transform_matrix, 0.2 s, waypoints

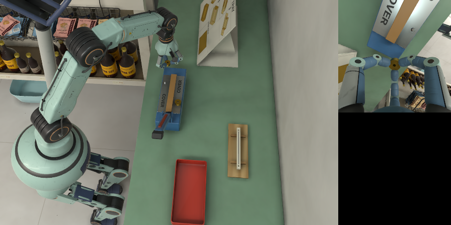R 381 350 110, 0 -1 -100, -100 5 0, 21, tips 0 -19 132, 16 9 132, -16 9 132. Base. Camera 512 -677 1334, -7 53 -84, 100 8 -4
matrix: -0.054 -0.999 0.001 0.381 -0.998 0.053 -0.013 0.350 0.013 -0.002 -1.000 0.110; gripper: 0.021; thumb: 0.000 -0.019 0.132; index: 0.016 0.009 0.132; middle: -0.016 0.009 0.132
base: 0.000 0.000 0.000

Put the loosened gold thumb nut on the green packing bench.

matrix: -0.457 -0.889 0.004 0.384 -0.889 0.457 -0.013 0.394 0.010 -0.009 -1.000 0.092; gripper: 0.006; thumb: 0.000 -0.014 0.129; index: 0.008 0.006 0.128; middle: -0.009 0.005 0.128
